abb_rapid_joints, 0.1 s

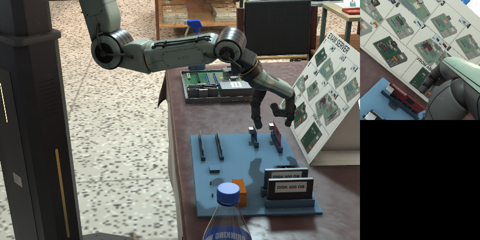R joints 67 8 94 18 -69 -29, 360 -468 859, 2 -1 -100, 77 -64 2, 40, tips 19 15 148, 20 97 150, 8 52 89, -13 48 80. Torso joints 730. Base. Camera -669 -1157 1398, 64 66 -40, 71 -70 -2
MoveAbsJ [67.3,8.1,94.5,18.3,-68.6,-28.9], vmax, fine, tool0;
g_MoveTo 40.2;
Set_thumb [19.0,15.3,148.5];
Set_index [19.5,97.1,149.9];
Set_middle [7.8,52.3,89.2];
Set_ring [-13.2,48.3,79.6];
Set_torso [730.4];
Set_base [0.0,0.0,0.0];

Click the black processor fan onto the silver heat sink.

MoveAbsJ [72.3,11.3,89.2,20.3,-67.6,-33.5], vmax, fine, tool0;
g_MoveTo 40.5;
Set_thumb [19.2,15.1,148.5];
Set_index [19.2,97.1,149.9];
Set_ring [-13.2,48.3,79.7];
